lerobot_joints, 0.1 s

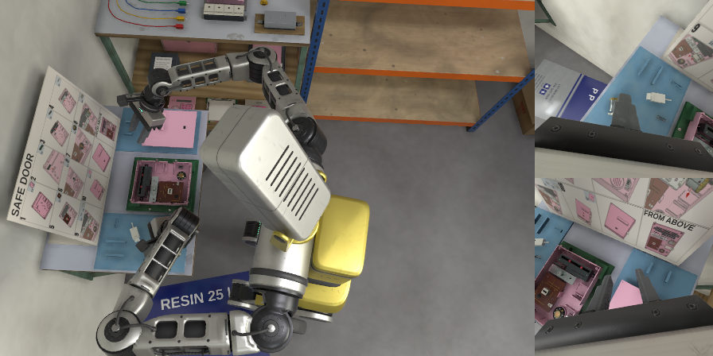R joints 61 58 -62 92 -93 60 -21, 547 -248 74, 40 43 -81, 74 -67 0, 41. L joints 92 18 -109 120 -124 101 136, 409 92 59, 53 33 -79, 53 -85 0, 0. Torso joints 354. Base. Camera 79 231 1204, 4 -35 -94, -98 -20 3
{"right_j1.pos": 61.2, "right_j2.pos": 58.0, "right_j3.pos": -61.8, "right_j4.pos": 92.3, "right_j5.pos": -92.8, "right_j6.pos": 59.5, "right_j7.pos": -20.7, "right_grip.pos": 37, "left_j1.pos": 92.3, "left_j2.pos": 18.0, "left_j3.pos": -108.9, "left_j4.pos": 119.5, "left_j5.pos": -124.1, "left_j6.pos": 100.7, "left_j7.pos": 135.8, "left_grip.pos": 0, "t1.pos": 354.4, "forward.pos": 0.0, "left.pos": 0.0, "turn_left.pos": 0.0}

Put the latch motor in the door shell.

{"right_j1.pos": 61.3, "right_j2.pos": 58.0, "right_j3.pos": -61.8, "right_j4.pos": 92.3, "right_j5.pos": -92.8, "right_j6.pos": 59.5, "right_j7.pos": -20.6, "right_grip.pos": 37, "left_j1.pos": 91.0, "left_j2.pos": 17.9, "left_j3.pos": -108.7, "left_j4.pos": 118.6, "left_j5.pos": -123.2, "left_j6.pos": 102.6, "left_j7.pos": 139.2, "left_grip.pos": 36, "t1.pos": 354.4, "forward.pos": 0.0, "left.pos": 0.0, "turn_left.pos": 0.0}
